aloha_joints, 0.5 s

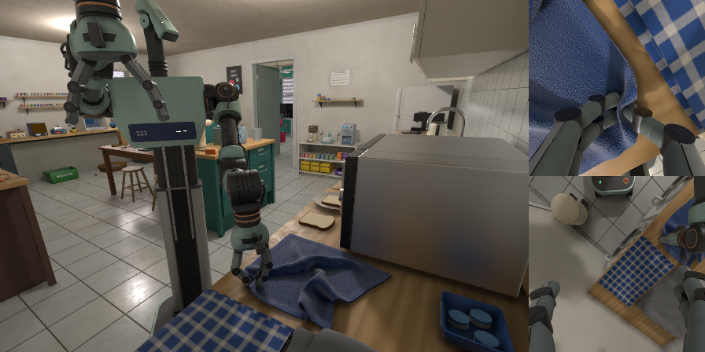R joints 105 -23 11 6 -115 -65, 623 13 1330, 0 0 -100, 0 100 0, 126, tips 0 -75 146, 12 74 147, -12 74 147. L joints 35 -1 71 -4 -101 97, 613 243 931, 8 6 -100, 12 -99 -5, 2, tips 0 15 147, 12 -4 148, -12 -5 148. Torso joints 805. Camera 1132 167 1347, -94 19 -29, 21 98 -3
[0.613, -0.019, 1.232, -0.074, -1.761, 1.685, 0.02, 0.000, 0.015, 0.147, 0.012, -0.004, 0.148, -0.012, -0.005, 0.148, 1.837, -0.403, 0.189, 0.112, -2.003, -1.133, 1.00, 0.000, -0.075, 0.146, 0.012, 0.074, 0.147, -0.012, 0.074, 0.147, 0.805]

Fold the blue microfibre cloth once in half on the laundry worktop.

[0.599, 0.001, 1.360, -0.059, -1.876, 1.671, 0.00, 0.000, 0.002, 0.142, 0.012, 0.005, 0.144, -0.012, 0.001, 0.143, 1.838, -0.403, 0.188, 0.113, -2.002, -1.133, 1.00, 0.000, -0.075, 0.146, 0.012, 0.074, 0.147, -0.012, 0.074, 0.147, 0.805]
